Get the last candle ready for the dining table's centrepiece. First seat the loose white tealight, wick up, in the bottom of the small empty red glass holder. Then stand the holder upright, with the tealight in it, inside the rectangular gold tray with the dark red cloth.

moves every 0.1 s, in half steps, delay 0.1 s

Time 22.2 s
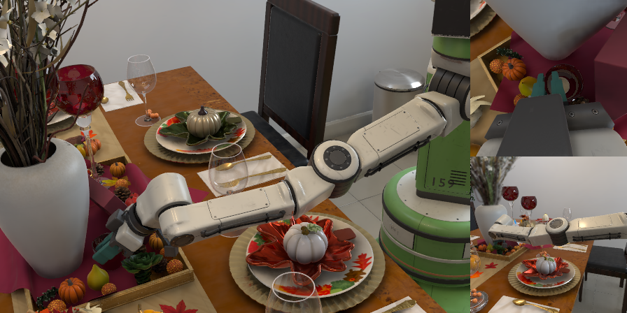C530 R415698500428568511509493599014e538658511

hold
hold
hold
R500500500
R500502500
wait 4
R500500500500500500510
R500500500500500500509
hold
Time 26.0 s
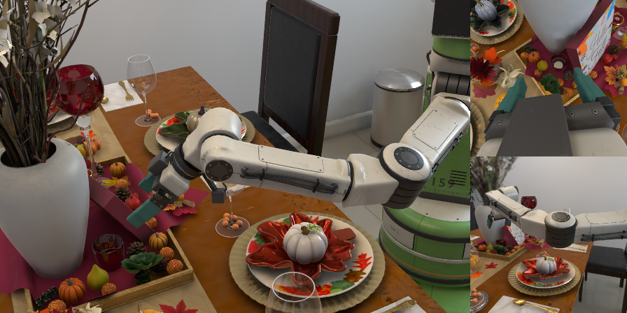C530 R442661493427568511509494599094e563645482

done
